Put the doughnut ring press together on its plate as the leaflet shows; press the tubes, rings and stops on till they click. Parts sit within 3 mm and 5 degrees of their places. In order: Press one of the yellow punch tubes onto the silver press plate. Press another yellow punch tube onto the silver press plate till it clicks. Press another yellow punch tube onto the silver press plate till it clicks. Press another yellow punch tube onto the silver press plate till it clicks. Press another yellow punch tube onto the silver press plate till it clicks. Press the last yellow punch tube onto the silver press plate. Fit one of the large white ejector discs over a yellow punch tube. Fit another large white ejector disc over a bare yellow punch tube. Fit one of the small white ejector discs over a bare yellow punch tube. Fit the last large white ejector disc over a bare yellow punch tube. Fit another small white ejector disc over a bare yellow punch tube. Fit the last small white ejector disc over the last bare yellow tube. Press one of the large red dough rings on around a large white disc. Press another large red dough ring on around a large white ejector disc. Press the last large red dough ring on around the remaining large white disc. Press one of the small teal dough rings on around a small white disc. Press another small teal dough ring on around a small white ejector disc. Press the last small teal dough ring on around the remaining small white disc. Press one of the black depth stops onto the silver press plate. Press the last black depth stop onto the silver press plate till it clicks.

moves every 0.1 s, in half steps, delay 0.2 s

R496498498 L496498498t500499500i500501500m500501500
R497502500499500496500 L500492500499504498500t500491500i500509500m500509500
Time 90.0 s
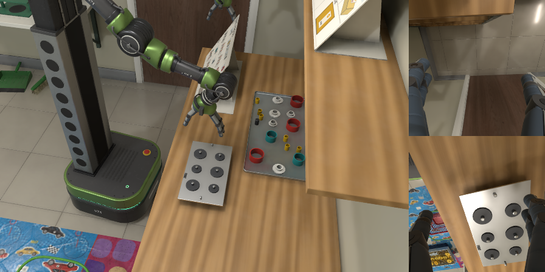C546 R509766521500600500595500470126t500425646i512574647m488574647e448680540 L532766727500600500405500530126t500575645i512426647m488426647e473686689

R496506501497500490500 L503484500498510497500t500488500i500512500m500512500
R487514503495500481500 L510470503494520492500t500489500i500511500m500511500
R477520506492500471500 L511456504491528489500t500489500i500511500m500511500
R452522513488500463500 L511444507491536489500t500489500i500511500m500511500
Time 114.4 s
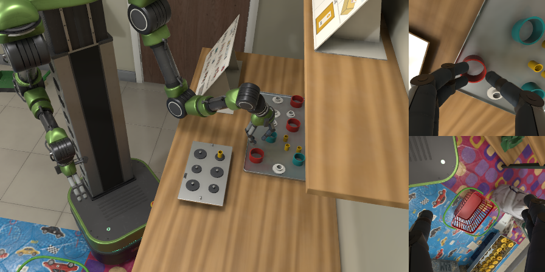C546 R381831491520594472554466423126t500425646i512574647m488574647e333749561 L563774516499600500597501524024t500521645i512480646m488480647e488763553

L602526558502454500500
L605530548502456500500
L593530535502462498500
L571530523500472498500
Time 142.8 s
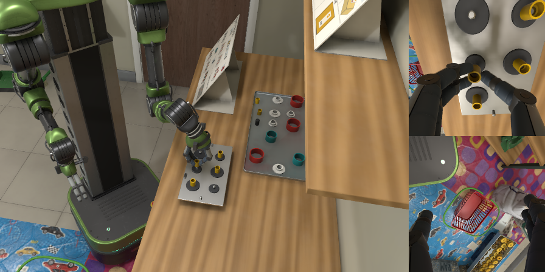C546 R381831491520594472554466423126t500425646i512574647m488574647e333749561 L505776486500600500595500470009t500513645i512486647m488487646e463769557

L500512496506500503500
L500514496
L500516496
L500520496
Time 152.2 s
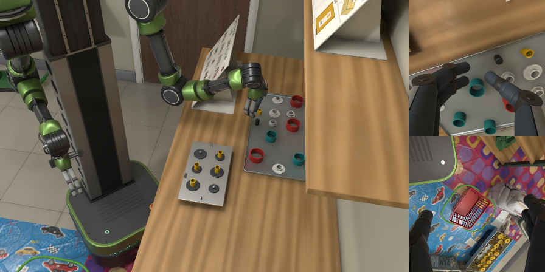C546 R379817487520594472554466423126t500425646i512574647m488574647e332734557 L562768550499600500553501585021t500520645i512482646m488482647e480753560

L542550594502456498500
L537550590502458498500
L529546571502466500500
L518538550502476500500
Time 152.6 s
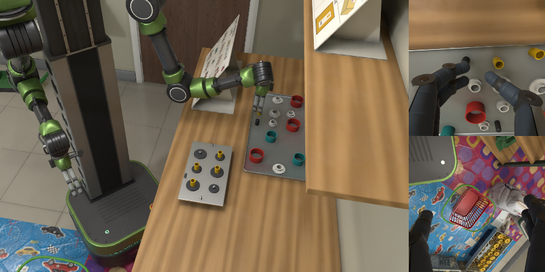C546 R379817487520594472554466423126t500425646i512574647m488574647e332734557 L569776565500600500532500595021t500520645i512482646m488482647e485752564

L509524525
hold
L500504500500498500500
hold
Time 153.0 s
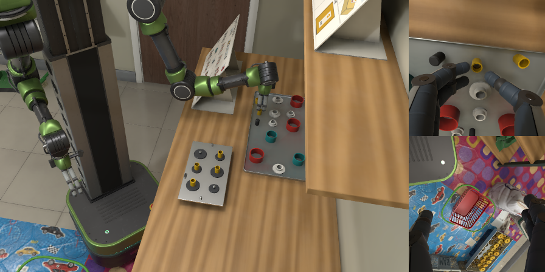C546 R379817487520594472554466423126t500425646i512574647m488574647e332734557 L573783576500600500515500599021t500520645i512482646m488482647e488751566

hold
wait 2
L500498496
hold
L500498496
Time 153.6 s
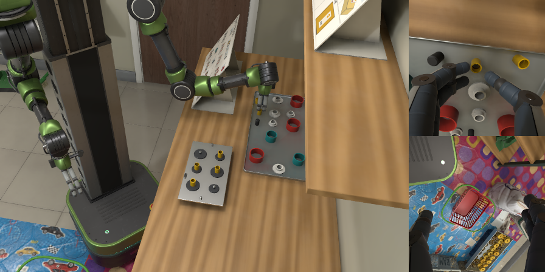C546 R379817487520594472554466423126t500425646i512574647m488574647e332734557 L573783576500600500515500599021t500520645i512482646m488482647e488751566

hold
hold
L498510498
L496518500
L496528500
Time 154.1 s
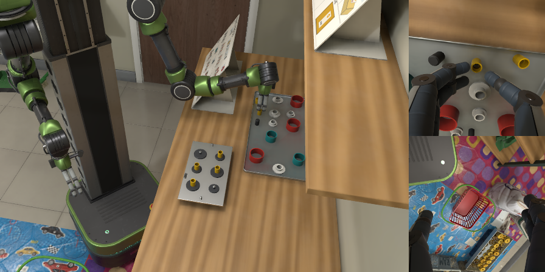C546 R379817487520594472554466423126t500425646i512574647m488574647e332734557 L573783575500600500515500599021t500520645i512482646m488482647e488751566

L498530498
L500526498
L500522496t500496500i500504500m500504500
L500514496t500495500i500505500m500505500
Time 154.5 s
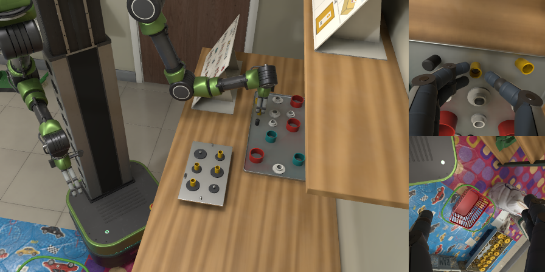C546 R379817487520594472554466423126t500425646i512574647m488574647e332734557 L573787576500600500515500599021t500520645i512482646m488482647e487752566

Lm500505500
L500504498t500495500i500505500m500505500
L500502498t500498500i500505500m500505500
Lt500501500i500500499m500503500
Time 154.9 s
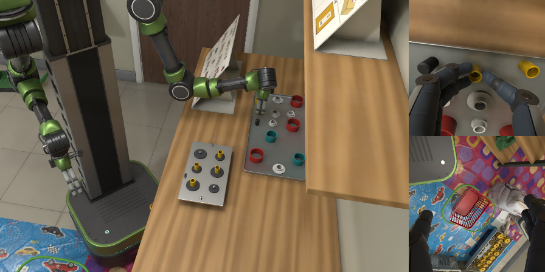C546 R379817487520594472554466423126t500425646i512574647m488574647e332734557 L573790576500600500515500599013t500516645i512486647m488486647e486752566

Lt500497499i500502499m500502499
Lt500492497i500504498m500504498
Li500505498
Lt500494497
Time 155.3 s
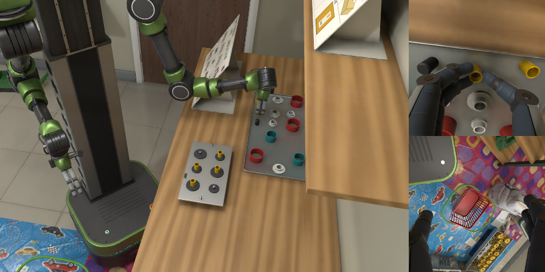C546 R379817487520594472554466423126t500425646i512574647m488574647e332734557 L573790576500600500515500599011t500515646i512487646m488488647e486752566

L500490498t500495498
L500472498
L499452494500502500500
L497442490500504500500
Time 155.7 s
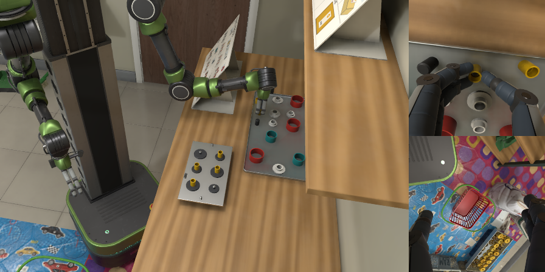C546 R379817487520594472554466423126t500425646i512574647m488574647e332734557 L573789576500600500515500599009t500514645i512487646m488488647e486752566

L489442473500512500500
L476448451500522500500
L465458428502534500500
L459468410502542500500
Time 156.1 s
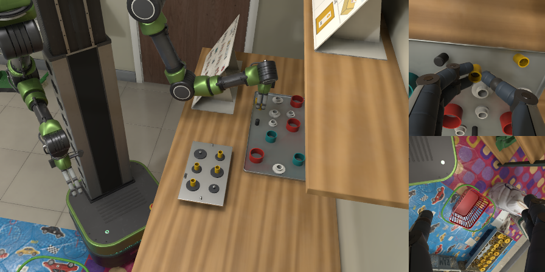C546 R379817487520594472554466423126t500425646i512574647m488574647e332734557 L572780574500600500519500598010t500514645i512487646m488488647e488751566

L456476405500546500500
L456482403500548500500
L454484403498548500500
L456486403500548500500
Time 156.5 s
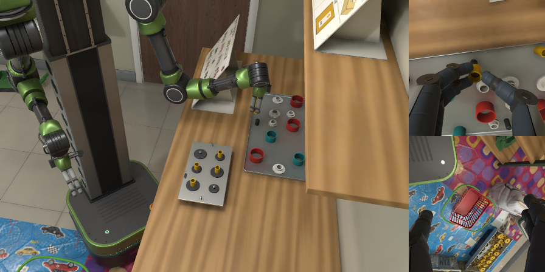C546 R379817487520594472554466423126t500425646i512574647m488574647e332734557 L565774559500600500542499591010t500514645i512487646m488488647e482753563

L456486403500546500500t500494498m500505498
L455486401500546500500
L453488401498546502500
L454490403498548502500
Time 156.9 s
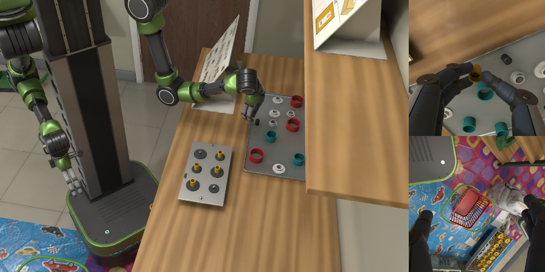C546 R379817487520594472554466423126t500425646i512574647m488574647e332734557 L557771543501600501566499575009t500514645i512487646m488488647e476754561

L456492403498548502500
L456494403500548500500t500495498m500504498
L456496403500546500500
L454498403500546500500
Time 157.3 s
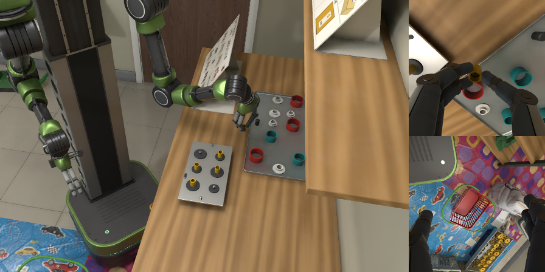C546 R379817487520594472554466423126t500425646i512574647m488574647e332734557 L550769526500600500584500554009t500514645i512487646m488488647e473755559

L456500403498546500500t500495499
L456500403498546500500
L455502401498548500500
L455502401500548500500
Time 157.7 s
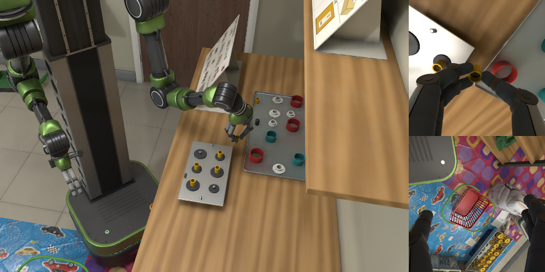C546 R379817487520594472554466423126t500425646i512574647m488574647e332734557 L542769510500600501596500529010t500514645i512487646m488488646e470755556

L453502401500548500500
L454502403500546500500t500494497
L454502403498546502500
L456502403498546502500
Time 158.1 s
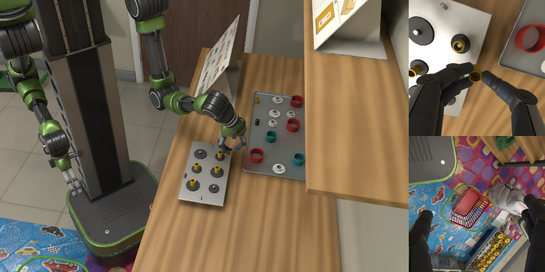C546 R379817487520594472554466423126t500425646i512574647m488574647e332734557 L534769493501600501600499500010t500514645i512487646m488488646e470754552

L456504403498548500500i500506498m500505498
L456508403498548500500t500494498
L456514409500544500500i500507498m500506498
L462518418500538500500t500493498
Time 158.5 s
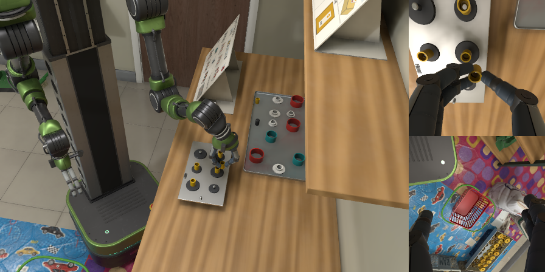C546 R379817487520594472554466423126t500425646i512574647m488574647e332734557 L527769479500600500597500476009t500514645i512487646m488488646e470753547

L472524439500528500500
L483532464498518500500
L492530483
L497520494
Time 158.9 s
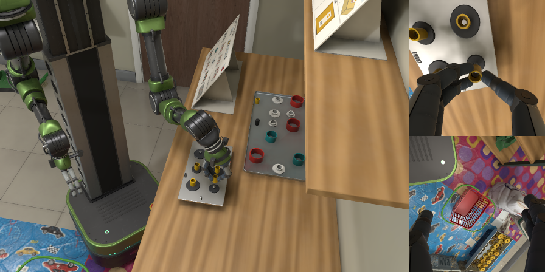C546 R379817487520594472554466423126t500425646i512574647m488574647e332734557 L521772465501600501589500454009t500514645i512487646m488489646e470752542

hold
hold
hold
hold
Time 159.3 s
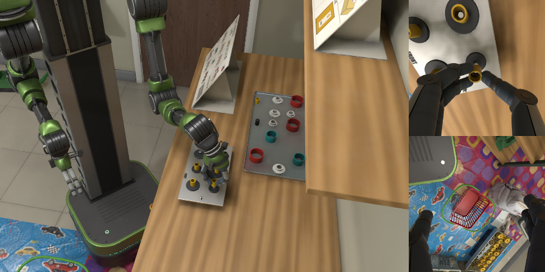C546 R379817487520594472554466423126t500425646i512574647m488574647e332734557 L520775463500600500587500451009t500514645i512487646m488488646e469752543

hold
hold
L500504498
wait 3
L502504498504500500500
L502506498508500501500
L502508498
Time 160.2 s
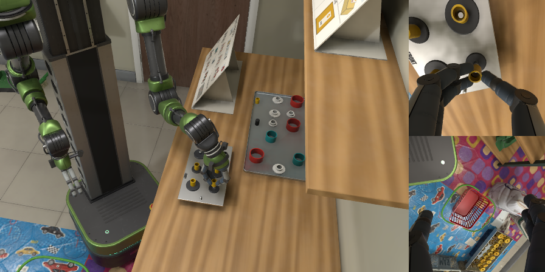C546 R379817487520594472554466423126t500425646i512574647m488574647e332734557 L520776463500600500587500451009t500514645i512487646m488488646e469752543

L501508496
L500510496
L500512496
L500518498
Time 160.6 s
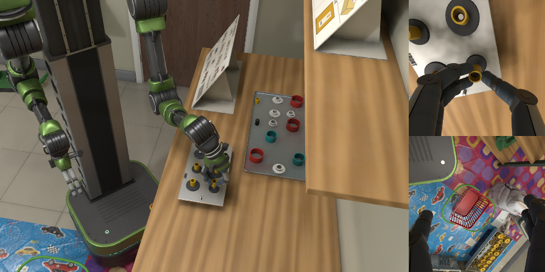C546 R379817487520594472554466423126t500425646i512574647m488574647e332734557 L520777464500600503587502451009t500514645i512487646m488488646e470752542

L500522498t500495498i500505498m500504499
L500520498t500498499i500502499m500501499
Lt500501500i500499500m500499500
Lt500502500i500498500m500498500
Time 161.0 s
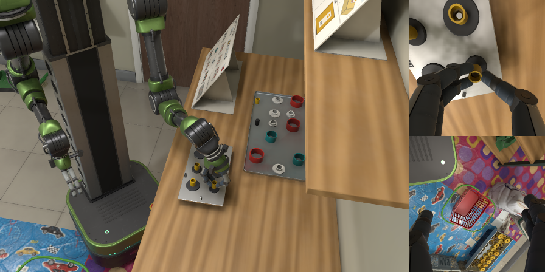C546 R379817487520594472554466423126t500425646i512574647m488574647e332734557 L520779464500600503587502451009t500514645i512487646m488488646e469752542

L500498498t500502500i500498500m500498500
L500484498496500499500
L500472500494500499500i500499500
L498474500m500498500
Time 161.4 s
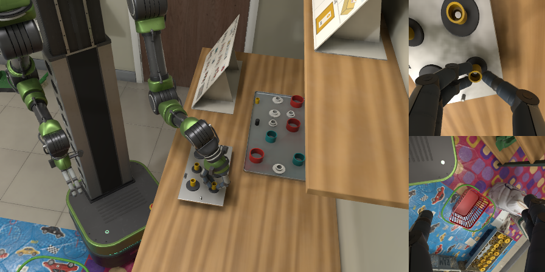C546 R379817487520594472554466423126t500425646i512574647m488574647e332734557 L520780464500600503587502451013t500516645i512485647m488486646e469752543

Lt500496500i500504500m500503500
L500498496i500505500m500504500
L500504496t500496500i500505500
L500508496t500496500i500505500m500504500
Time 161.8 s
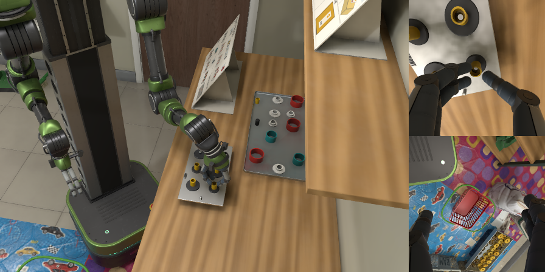C546 R379817487520594472554466423126t500425646i512574647m488574647e332734557 L520776464500600500587500451014t500516645i512485647m488485646e469752543

L500510498t500496500i500505500m500504500
L500518498t500496500i500505500m500504500
L500526498t500496500i500499500m500505500
L500536496t500499500i500500501m500499500
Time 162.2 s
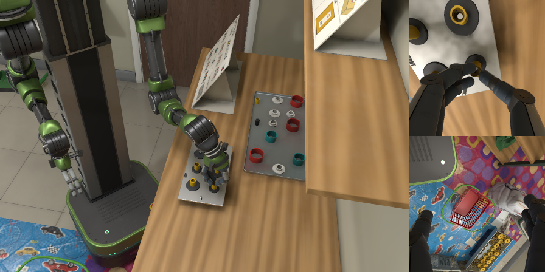C546 R379817487520594472554466423126t500425646i512574647m488574647e332734557 L520777464500600500587500451003t500511645i512491646m488490646e469752543

L501544496t500498499i500502500m500501499
R501502496 L501542496500500502500t500495498i500504500m500504498
L502538498t500494497i500505500m500505498
L502522498i500506500
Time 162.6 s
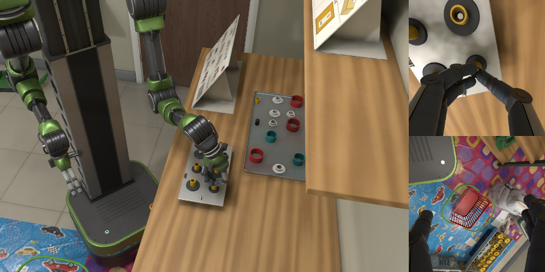C546 R379817488520594472554465423126t500425646i512574647m488574647e332734557 L520777464501600500587499451000t500508645i512492645m488492646e469752544

L502502498
L502484498t500497499i500503501m500502499
L501468496t500504500i500496501m500496499
L500466498t500510501i500490502m500492500
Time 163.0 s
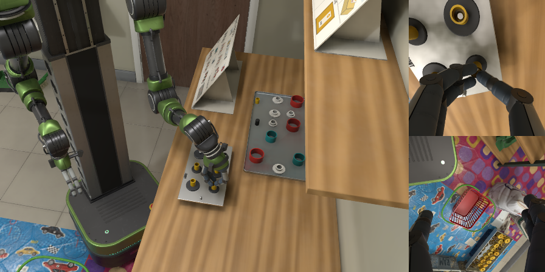C546 R379817487520594472554466423126t500425646i512574647m488574647e332735556 L520777464500600500587500451000t500508644i512492644m488492646e469752543

hold
L496494499
hold
hold
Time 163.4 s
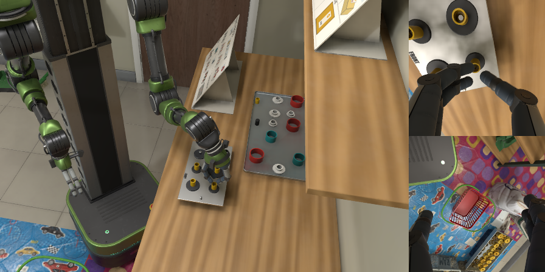C546 R380817487520594472554466423126t500425646i512574647m488574647e332734557 L520773464500600500587500451012t500515645i512486646m488486646e470752542

Li500499500
hold
L500494498
L500482498
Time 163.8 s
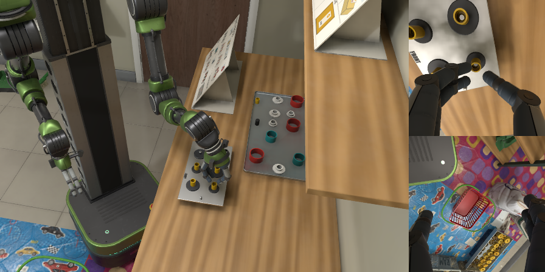C546 R379817487520594472554466423126t500425646i512574647m488574647e332734557 L520773464500600500587500451016t500517645i512484647m488484647e470752542

L500464496
L500444496
L500438496
L500446498
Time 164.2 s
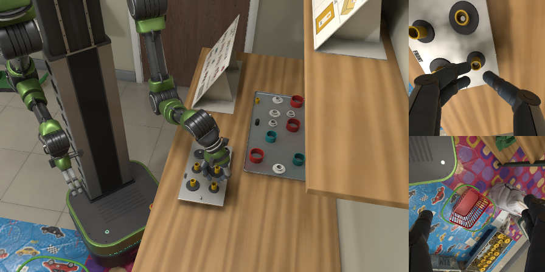C546 R379817487520594472554466423126t500425646i512574647m488574647e332734557 L520770464500600500587500451017t500517645i512484647m488484647e470751541

L500464498
L500482498
hold
hold
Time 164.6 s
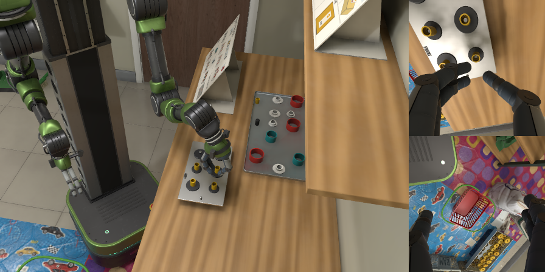C546 R379817487520594472554466423126t500425646i512574647m488574647e332734557 L520760464500600500587500451017t500517645i512484647m488484647e472750537

hold
hold
B501501499
B503501499
hold
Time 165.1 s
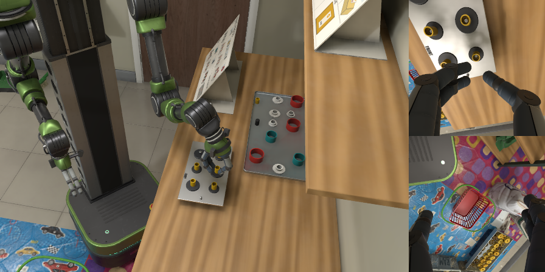C546 R379817487520594472554466423126t500425646i512574647m488574647e332734557 L520759464500600500587500451017t500517645i512484647m488484647e472749537

hold
hold
hold
hold
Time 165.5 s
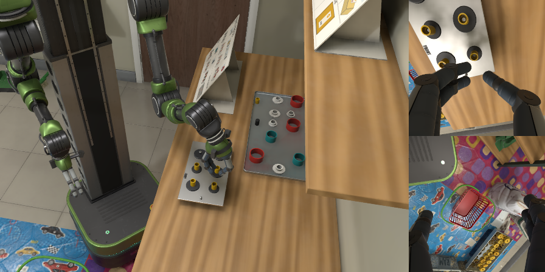C546 R380817487519594472554466423126t500425646i512574647m488574647e332734556 L521760463500600500587500450017t500517645i512484647m488484647e473749536

hold
hold
R498504496 L499504496
R498516496e490512497 L500516498e501516504
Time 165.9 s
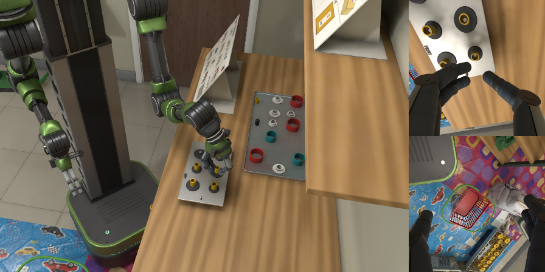C546 R380817487520594472554466423126t500425646i512574647m488574647e332734557 L521759463500600500587500450017t500517645i512484647m488484647e473749536

R498534498e490530497 L498534498e501534504
R498552498e489546495 L500552498e501550504
R499558496e492552497 L499558496e499556506
R499556496e492550497 L499556496e501554504
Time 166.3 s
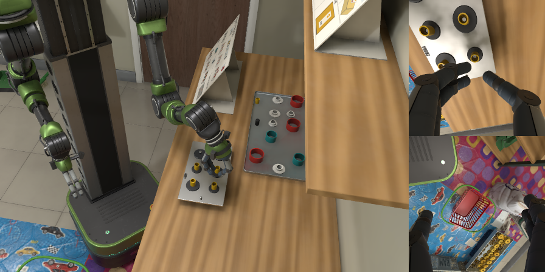C546 R380820487520594472554466423126t500425646i512574647m488574647e332736557 L521763463500600500587500450017t500517645i512484647m488484647e473751536

R499544496e490544499 L500544498e500548502
hold
hold
L499502496
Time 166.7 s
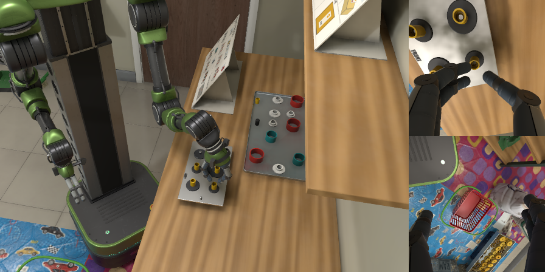C546 R380828487520594472554466423126t500425646i512574647m488574647e332745556 L521771463500600500587500450017t500517645i512484647m488484647e473761537

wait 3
L500502498
L502502502 B500500498
L505502505500498500500 B500500496
L509502511500496500500 B501500493
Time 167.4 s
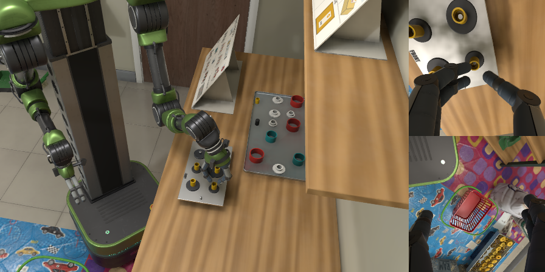C546 R380829487520594472554466423126t500425646i512574647m488574647e332747556 L521772463500600500587500450017t500517645i512484647m488484647e473762536

L513502519 B501500490
L517502524500494500500 B501499487
L520502529500494500500 B501499485
L524502535502492500500 B501499484
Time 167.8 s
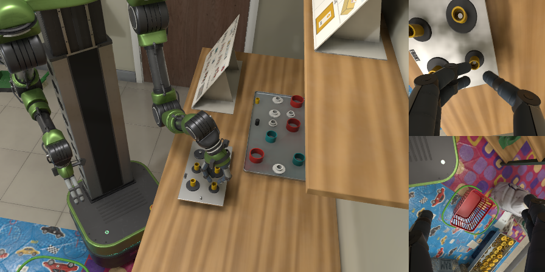C546 R379829487519594471552466422126t500425646i512574647m488574647e332747557 L520772463500600500587500450017t500517645i512484647m488484647e473762536

L527502538502490500500 B501500482
L532502541502490500500 B501499479
L531502545500490500500 B501499477
L533502548500490500500 B501499477
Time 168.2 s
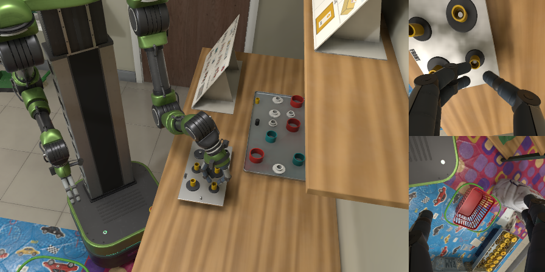C546 R376829488518594471549466420126t500425646i512574647m488574647e333747560 L520772463500600500587500450017t500517645i512484647m488484647e473763535

L532500550500488500500 B501500477
L535502551500488500500 B502499476
L536502550502488499500 B502499476
R497502497 L535502550502488499500 B502499476
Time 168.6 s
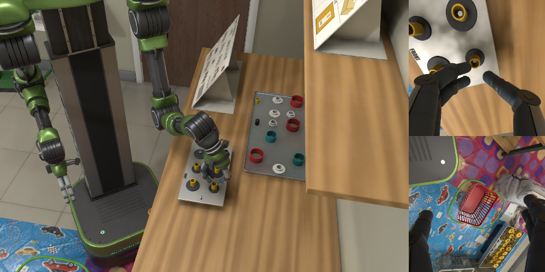C546 R371829489516594469543466417126t500425646i512574647m488574647e333747564 L520772462500600500586500450017t500517645i512484647m488484647e472764534

L533500548502488499500 B501500477
L532502548500488500500 B501499478
L530502545500490500500 B501499479
L527502541500490500500 B501499480
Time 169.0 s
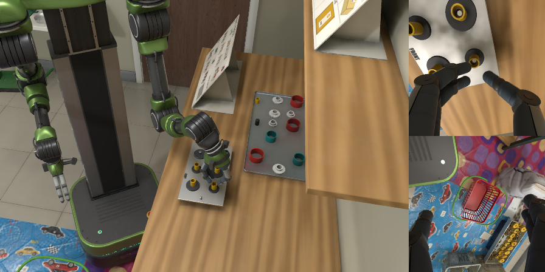C546 R367829490514594469537466414126t500425646i512574647m488574647e334747568 L520772462500600500587500450017t500517645i512484647m488484647e471766532

L524502536502492499500 B501500482
L521502532502492499500 B501500485
L519502527 B501499487
L517502521500494500500 B501499489
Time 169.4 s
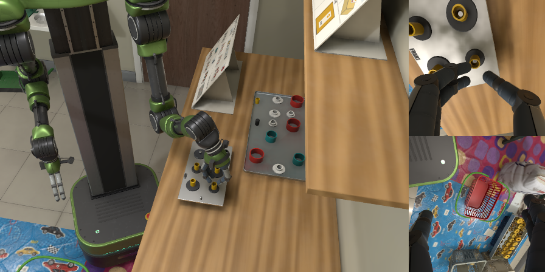C546 R363829492512594468532466412126t500425646i512574647m488574647e335747571 L520772463499600500587500450017t500517645i512484647m488484647e470766531

L514504513 B501499492
L510504507 B501500495
L506504504
hold
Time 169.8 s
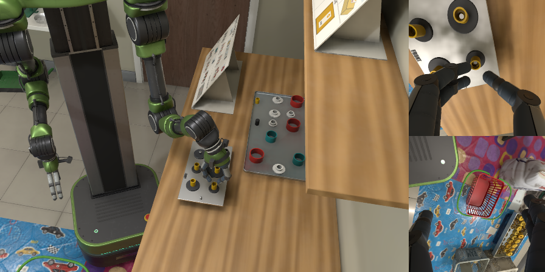C546 R361829493511594467530466411126t500425646i512574647m488574647e335747573 L520772463500600500587500450017t500517645i512484647m488484647e470767531

hold
hold
hold
R499500498 L499500498
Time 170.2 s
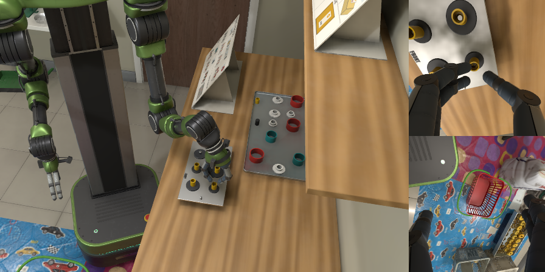C546 R361829493511594467529466411126t500425646i512574647m488574647e335747573 L521772463500600500587500450017t500517645i512484647m488484647e470767531

R499494498e498486505 L499494498e498492505
R499482498e498474505 L499482498e498482505
R499470498e498462505 L498470496e498468505
R499460498e498452505 L498458496e498458505
R499450498e499444507 L498448496e499452503
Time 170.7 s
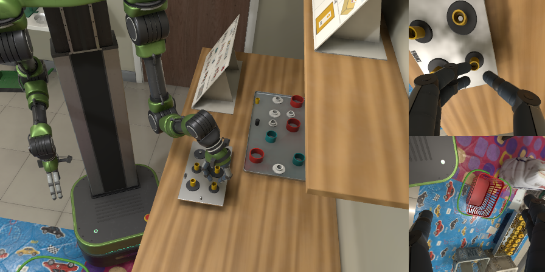C546 R361828493511594467529466411126t500425646i512574647m488574647e335746573 L521771464500600500587500450017t500517645i512484647m488484647e470766531

R499440498e497440508 L499440498e502448499
R499442498e497440508 L499442498e500448500
R499444498e497442508 L499444498e501448502
R499450498e499442507 L498448496e499450503
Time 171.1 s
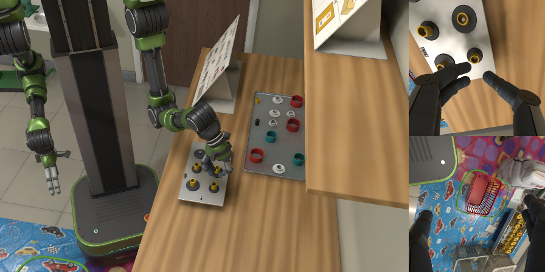C546 R361819493511594467529466411126t500425646i512574647m488574647e335738573 L521762463500600500587500450017t500517645i512484647m488484647e470758530

R499452498e498444505 L498452496e498450505
R499452498e498444505 L498452496e498450505
R499454498e498444505 L498454496e496450506
R499452498e499442507 L499450498e498450505
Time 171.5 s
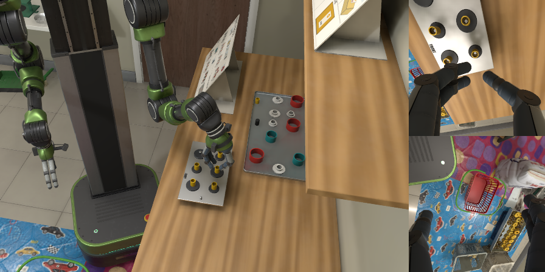C546 R361810493511594467529466411126t500425646i512574647m488574647e335729573 L521753464500600500587500450017t500517645i512484647m488484647e470749530

R498452496e498442505 L499452498e498450505
R498450496e499442507 L499448498e498450505
R498452496e498442505 L498452496e498450505
R499450498e497442508 L500450496e498450505
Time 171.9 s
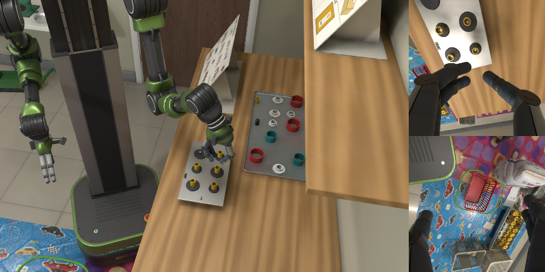C546 R361801493511594467529466411126t500425646i512574647m488574647e335720573 L521743464500600500587500450017t500517645i512484647m488484647e470740530

R499452498e496442506 L500452496e496450506
R499452498e496442506 L498450496e496450506
R499452498e496442506 L498452496e496450506
R499452498e499442507 L498452496e497450508
